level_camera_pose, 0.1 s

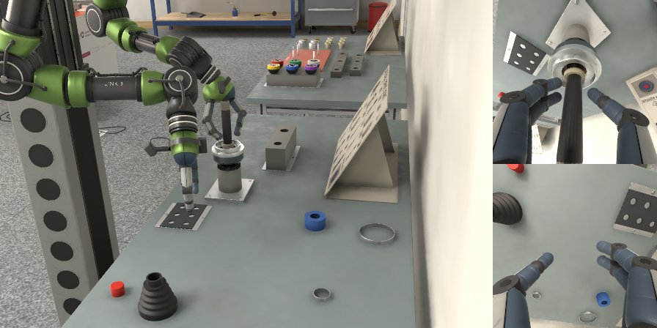R -149 550 1060, 0 100 0, -8 0 100, 61, tips 0 -39 146, 12 38 146, -12 39 146. L -76 529 1383, 17 89 -42, 93 0 36, 35, tips 0 27 145, 12 -26 147, -12 -26 147. Base. Camera 706, -2 41 91, 100 5 0
R463638515500600500492500600061t500500500i500500500m500500500 L481632596517589458593500536035t500500500i500500500m500500500 B500500500

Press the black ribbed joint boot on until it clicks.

R464638513500600500498500600049t500505500i500495500m500490500 L479631599514592463593500536035i500501500
